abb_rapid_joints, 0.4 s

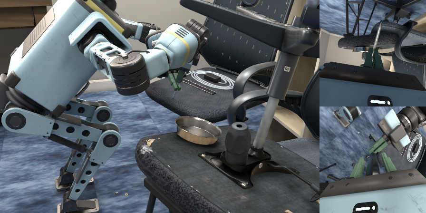R joints -4 94 61 125 125 -82 66, 420 -313 747, -3 50 -86, 46 77 43, 50. L joints 118 -2 -88 100 54 -38 23, 422 -278 677, 4 -87 -50, 100 5 0, 4. Torso joints 122. Camera -22 -1484 1227, 27 86 -44, 96 -29 1
T_ROB_R: MoveAbsJ [-3.8,93.7,61.4,124.6,124.6,-82.1,65.9], vmax, fine, tool0;
T_ROB_R: g_MoveTo 50.4;
T_ROB_L: MoveAbsJ [117.9,-2.4,-87.6,100.1,54.3,-38.1,23.4], vmax, fine, tool0;
T_ROB_L: g_MoveTo 4.3;
Set_torso [121.7];

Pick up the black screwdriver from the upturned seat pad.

T_ROB_R: MoveAbsJ [-4.6,94.0,60.4,125.6,123.6,-80.1,66.2], vmax, fine, tool0;
T_ROB_L: MoveAbsJ [117.8,-2.4,-87.6,100.1,54.3,-38.0,23.4], vmax, fine, tool0;
T_ROB_L: g_MoveTo 0.0;
